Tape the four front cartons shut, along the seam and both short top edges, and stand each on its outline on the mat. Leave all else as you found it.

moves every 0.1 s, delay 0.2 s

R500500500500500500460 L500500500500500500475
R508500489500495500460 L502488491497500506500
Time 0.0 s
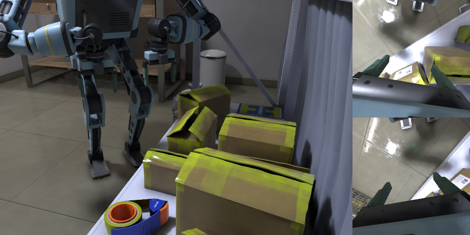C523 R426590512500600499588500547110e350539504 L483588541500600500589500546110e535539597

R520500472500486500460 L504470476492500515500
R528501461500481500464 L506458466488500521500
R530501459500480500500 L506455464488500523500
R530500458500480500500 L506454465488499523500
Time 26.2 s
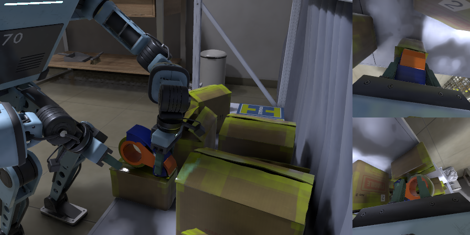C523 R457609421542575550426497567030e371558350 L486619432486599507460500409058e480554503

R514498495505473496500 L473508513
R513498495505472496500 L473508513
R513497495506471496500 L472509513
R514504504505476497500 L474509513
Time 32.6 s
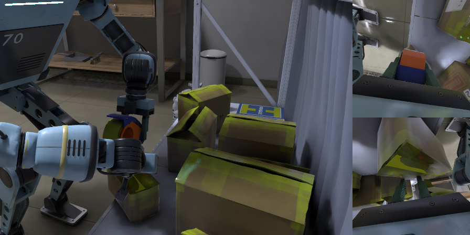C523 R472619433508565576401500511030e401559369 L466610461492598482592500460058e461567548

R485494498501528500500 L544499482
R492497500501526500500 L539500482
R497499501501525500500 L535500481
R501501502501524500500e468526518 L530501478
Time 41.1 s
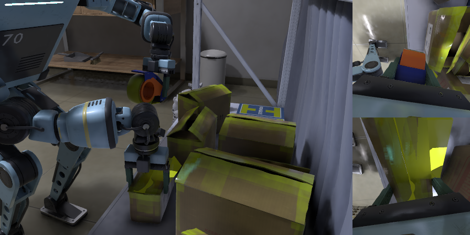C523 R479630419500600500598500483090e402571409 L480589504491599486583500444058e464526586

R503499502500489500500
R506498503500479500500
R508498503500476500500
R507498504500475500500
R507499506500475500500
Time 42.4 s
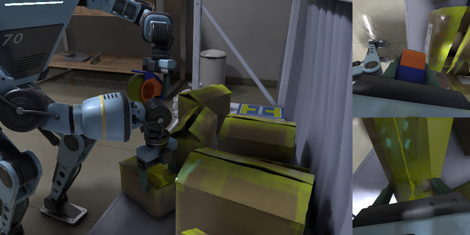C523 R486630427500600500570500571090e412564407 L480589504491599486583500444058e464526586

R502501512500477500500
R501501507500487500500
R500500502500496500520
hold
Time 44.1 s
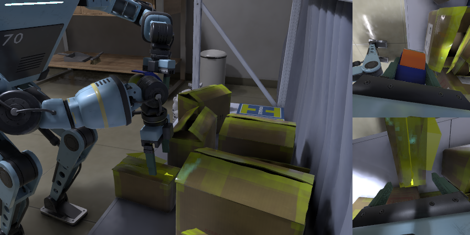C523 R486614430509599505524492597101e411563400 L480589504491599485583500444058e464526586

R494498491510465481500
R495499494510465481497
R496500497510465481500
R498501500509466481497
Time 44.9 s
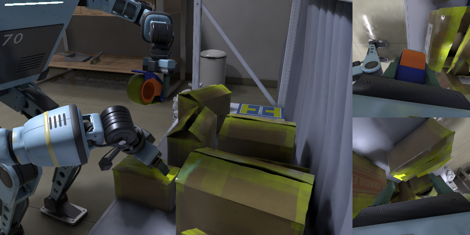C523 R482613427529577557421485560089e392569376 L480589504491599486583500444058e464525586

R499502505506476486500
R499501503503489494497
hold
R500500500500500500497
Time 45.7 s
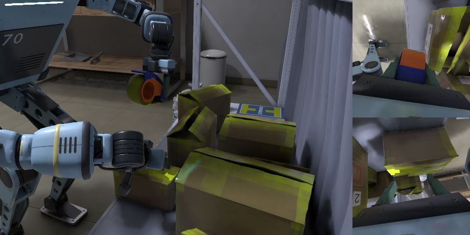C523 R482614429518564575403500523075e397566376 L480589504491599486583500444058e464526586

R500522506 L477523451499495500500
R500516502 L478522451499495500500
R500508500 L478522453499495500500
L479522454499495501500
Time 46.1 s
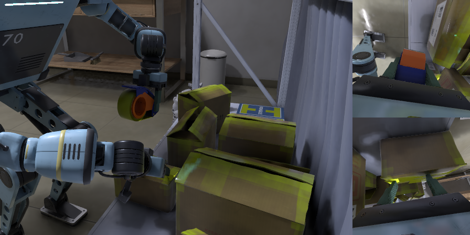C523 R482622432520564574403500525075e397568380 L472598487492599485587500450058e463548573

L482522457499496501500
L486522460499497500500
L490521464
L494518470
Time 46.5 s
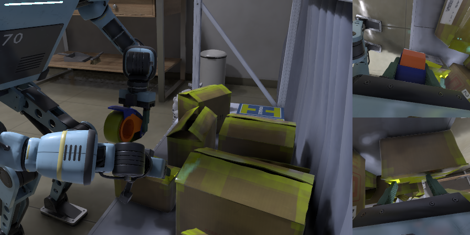C523 R482622432520563575403500525075e398568381 L463608467492598484590500457058e460565554

L497510484
hold
hold
hold
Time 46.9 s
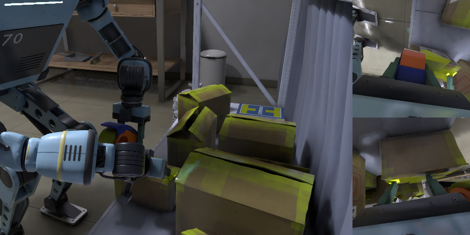C523 R482622432520563575403500525075e398568381 L461615457493598484591500458058e458571542

R498507499499500501500 L501507501
R498508499 L501515501
L501516501
L500512500
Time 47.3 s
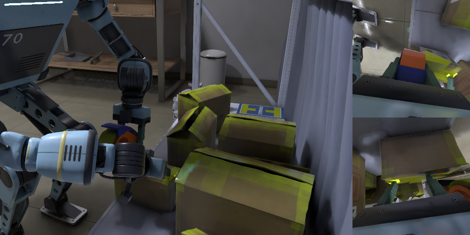C523 R482622432520563575403500525075e398568381 L461617458493598484591500458058e457571542

L498509496
L496509491
L494509488
L494509488
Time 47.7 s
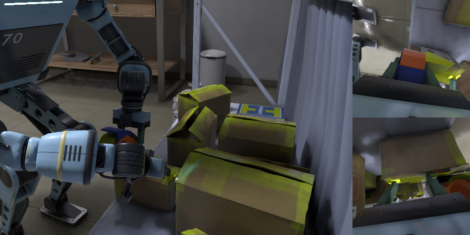C523 R482622432520563575403500526075e398568382 L461619456492598483591500458058e456572542

L497509493
L499509498
hold
hold
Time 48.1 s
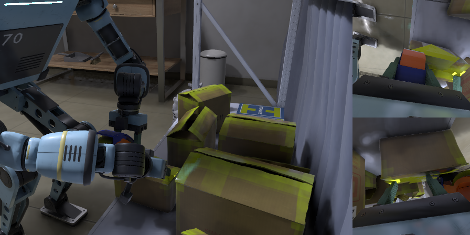C523 R482622432520563575403500526075e398568381 L459619452492598483591500458058e456574537

hold
hold
L496508493
L492508484
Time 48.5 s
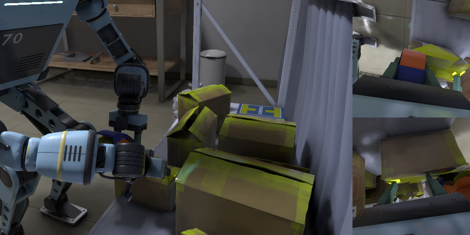C523 R482622432520563575403500526075e398568381 L459619452492598483591500458058e456574537

L490508481
L491507481
L491507481
L491507482499500500500
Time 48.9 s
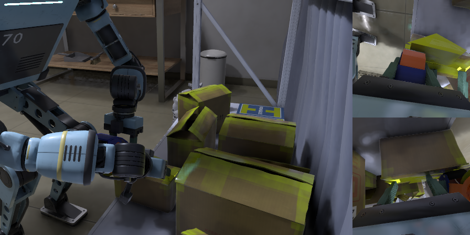C523 R482622432520563575403500526075e398568381 L456619445493598483591500458058e455575532

L493508487492500504500
L496508493485500507500
L498507497483500508500
R498508498 L497506496484500507500
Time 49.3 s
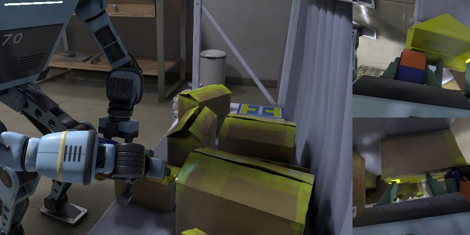C523 R482622432520563575403500525075e398568381 L453619439488596475590500457058e453577527

L497503495487500506500
L498498496491500504500
L502489505500500500500
L507479516509500496500
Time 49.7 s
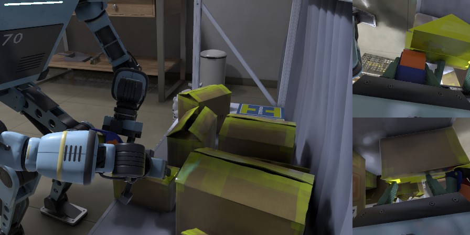C523 R482622432520563575403500526075e398568381 L452618438480588457590500457058e451576537

L514481528513500494500
L517489537513500494500
L519493540512500495500
R496505498 L521494537510500496500
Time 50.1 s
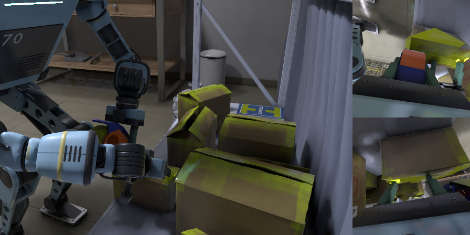C523 R482622431520563575403500526075e398568381 L456612447486594469591499457058e455574538

R488494493498503501500 L531496520508500497500
R479483489499507500500 L541498502505500498500
R472481495500512499500 L544499490502500499500
R465489505500517500500 L543499485
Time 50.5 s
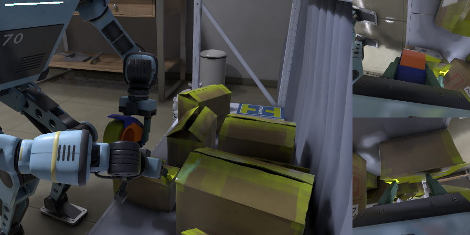C523 R479620430522564574404500529075e395568379 L468610459492598483590500457058e461569544

R466494510500521501500 L543499481
R473496509500524500500 L544499477
R486498506501526499500 L542500474
R497502503501527500500 L536501472
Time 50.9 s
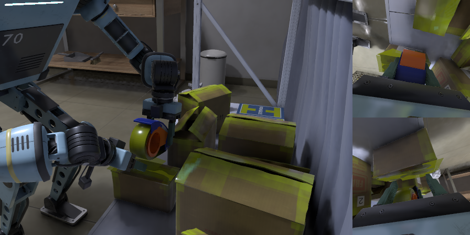C523 R465615431542565564416500554075e372574372 L487610451492598484590500457058e469566535

R505506508501520500500 L523503478
R509509516 L509504489
R509511518 L500504497
R507513516 L498504498
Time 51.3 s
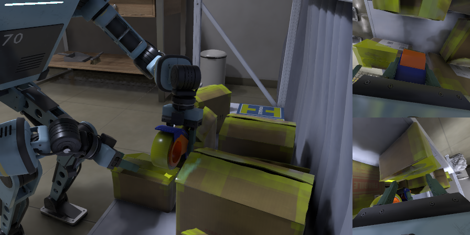C523 R465616434561563548438500579075e358580382 L500611441492598484590500457058e475563521

R504514510 L498504498500500500500
R502514504 L499504499
R500511500 L499502499
L500501500
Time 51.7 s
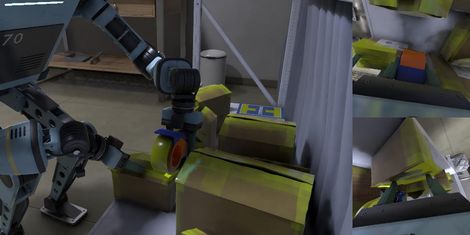C523 R467622440561564548438500579075e362582389 L500613440492598484590500457058e474563520

R497508499499500502500
hold
hold
L499505498499498500500
L498513496499496500500
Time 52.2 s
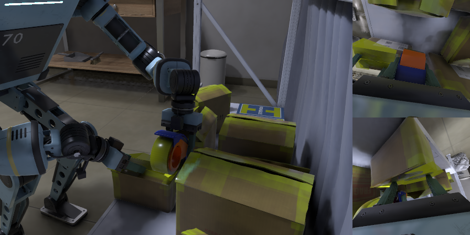C523 R468622440562562548438501579075e362582389 L500614440493598484590500457058e474563520

L498516497
L500513498500499500500
L498508493
L494506485
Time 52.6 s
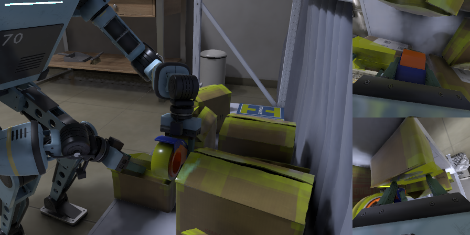C523 R468622440562562548438501579075e362582389 L499618439493598484592500461058e473565519

L492506480
L491506479
L491505479
L491505478
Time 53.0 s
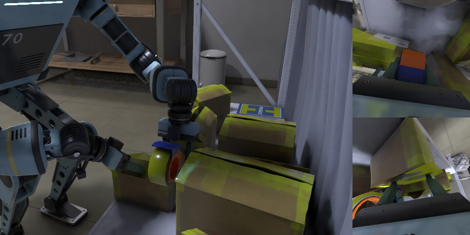C523 R468622440562562548438501579075e362582389 L497619434493598484592500461058e472565514

L490505478
L490506478
L492506483493500502500
L495507490485500506500
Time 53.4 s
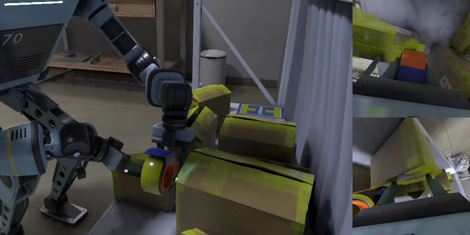C523 R468622440562562548438501579075e362582389 L493619425493598484592500461058e470565506

L498506496482500507500
L498505496483500506500
L497502495486500506500
L498499496489500505500
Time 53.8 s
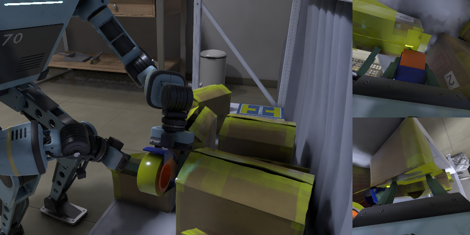C523 R468622440562562548438501579075e362582389 L491619420486594467592500461058e468567508

R496497492 L501489504497500501500
R494482484498499504500 L506475515509500496500
R495470478497504507500 L512468528514500493500
R493470474494512511500 L515473537514500494500
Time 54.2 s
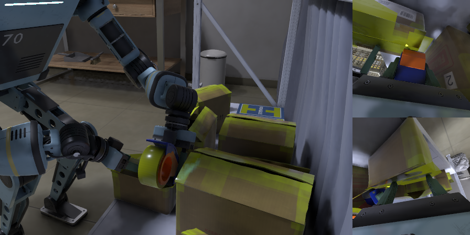C523 R467622439561563548438500579075e361581388 L491617420481588456592500460058e467569513

R492474472492517513500 L517477541513500496500
R492475471491518514500 L517477541513500496500
R494482479494514510500 L513483529509500497500
R498492492 L505493512
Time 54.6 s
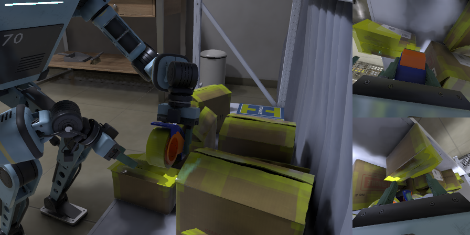C523 R464609428557575533451499587075e361581387 L497605435490597476592500461058e474563519

R499499499499501501500
R500500500
hold
R500485493500496501500 L491499499498500500500
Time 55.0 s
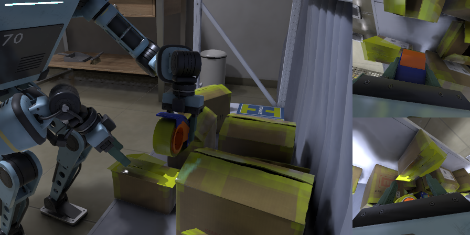C523 R462604423554581522462500593075e363581388 L501601442493598484592500461058e477561522

R500464484499491503500 L479500499496501500500
R500451479499488503500 L473500499495501500500
R499449479499486503500 L471500499494501500500
R500452481499486504500 L471500499494501500500
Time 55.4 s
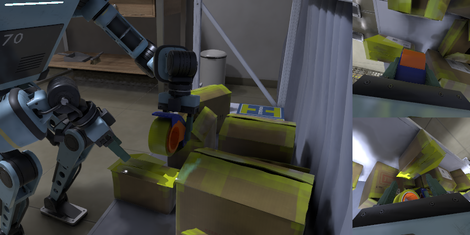C523 R462597419551583524456500590075e367579383 L496601442493598481592499460058e475562524

R503457483498487504460 L471501499495501501500
R508468489498487503460 L472500498495501501500
R513479495499487503460e530480486 L472500499495501501500
R519492502499488503460e529478487 L471500499494501501500
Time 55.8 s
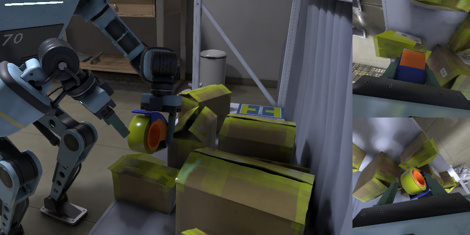C523 R462576411541586532439499579068e380571372 L484601442493596474591496459058e470566529

R524504509499489503461e528482496 L471500498494502500500
R529516515499489503500 L472500499495502500500
R534526520498489503500 L471500499495501501500
R537531523498489502500 L471500499494501501500
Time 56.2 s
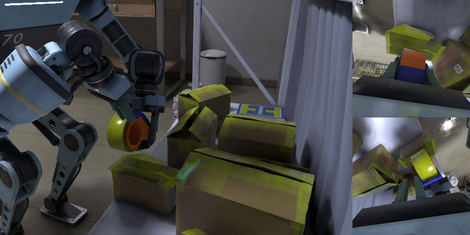C523 R470572412530588537425497567010e393563367 L471601441492594466590492458058e464570533

R537532523499489502500 L471500499494501500500
R536531523499489502500 L472500499495501500500
R535531523498490502500 L473499499495501501500
R525523516498493501500 L480499499496501501500
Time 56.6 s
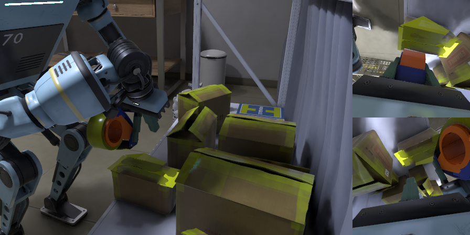C523 R486584421519590540415494552000e407559377 L458602441491591459590489457058e457573537

R511510507 L491500500
hold
L500499500
hold
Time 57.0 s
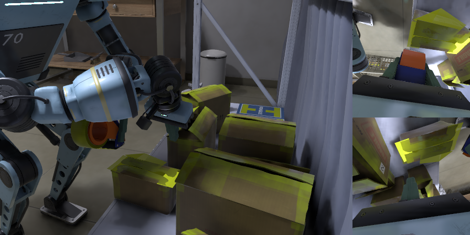C523 R497594428512591540410493543000e417553386 L450602441490589455589488457058e453574539

B500501501
B500505502
B500511503
B500518505
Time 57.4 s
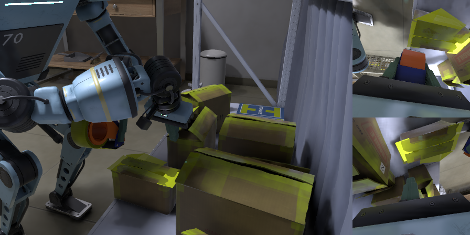C523 R497594428512591540410493543000e417554386 L450602441490589455590488457058e453574539

B499523507
B499526508
B499529509
B499532510
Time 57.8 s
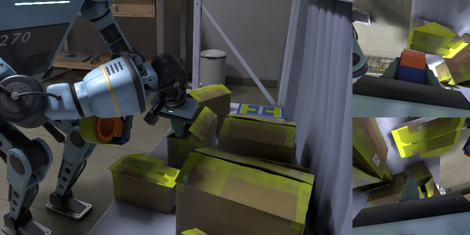C523 R501594436512591540409493542000e422554393 L454602448491589455590488458058e455574547

B499534510
B500536511
B500535511
B499534510
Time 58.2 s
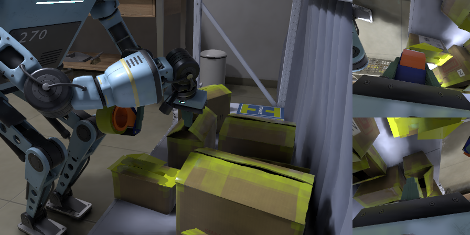C523 R509594453511591540408493539000e430554407 L461602463492589455591488461058e460574562

B499532510
B499530509
B499526508
B499522507
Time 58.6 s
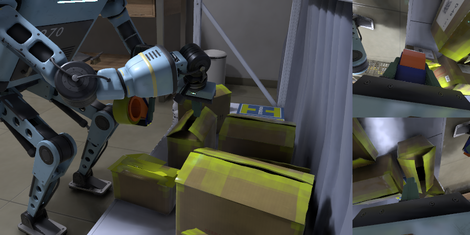C523 R517594471509591541407493536000e440554423 L469602480494589454593488464058e464574579

B500517505
B500512503
B500506502
hold
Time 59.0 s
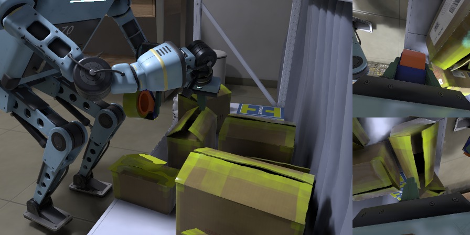C523 R521594483508591541406493534000e446554434 L474602491495589454593488466058e467574590

hold
hold
hold
hold
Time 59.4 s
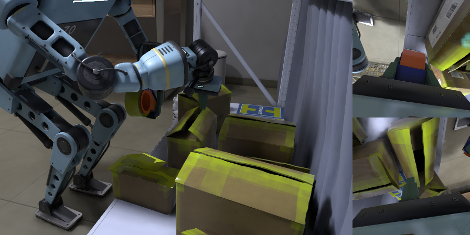C523 R522594485508591541406493534000e447554435 L474602493495589454593488466058e467574591

R501515501
R501529502
R500531503
R501526501
R501523500
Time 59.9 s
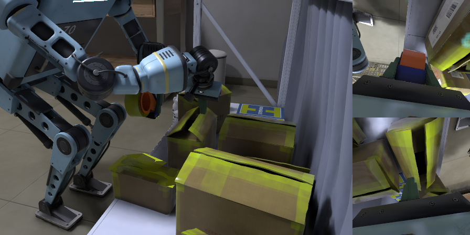C523 R522600486508591541406493534000e446555437 L474602493495589454593488466058e467574591

R500520500
R500516500
R500512500
R500507500499500500500
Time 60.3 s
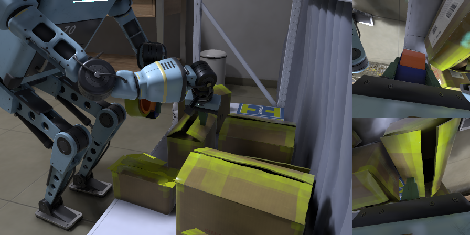C523 R523610486508591541406493534000e445556440 L474602493495589454593488466058e467574591

R498503500
R490503503
R481503506
R477503507
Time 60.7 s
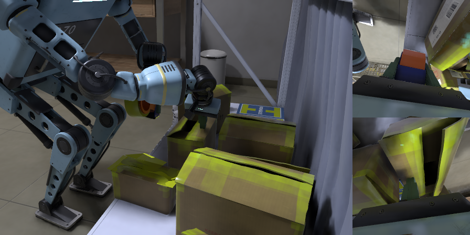C523 R523613486508591541406494534000e445557441 L474602493495589454593488466058e467574591

R479501507
R486492504
R496482500
R507480491
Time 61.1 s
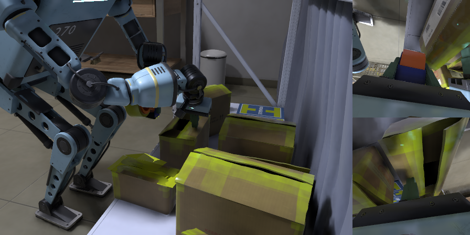C523 R515613489509591540406494534000e439562438 L474602493495589454593488466058e467574591

R514485483
R519491476
R522493473
R515496482501500500500
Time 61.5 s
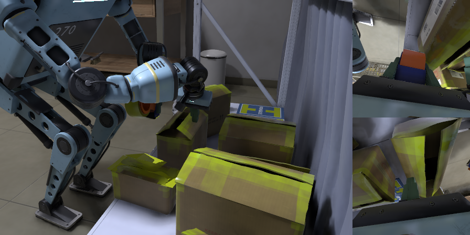C523 R516606485508591540406494534000e441560435 L474602493495589454593488466058e467574591

hold
hold
hold
R499518501 L500520504
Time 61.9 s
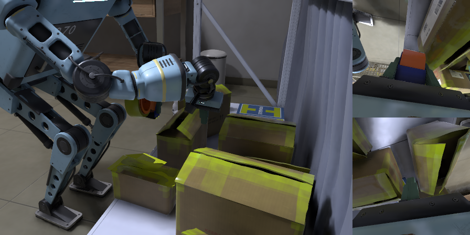C523 R523604478508591541406493533000e445556434 L474602493495589454593488466058e467574591

R499534501499501500500 L500539507
R498537502 L501543506
R498529501 L502535502499501499500
R495519501 L504524499
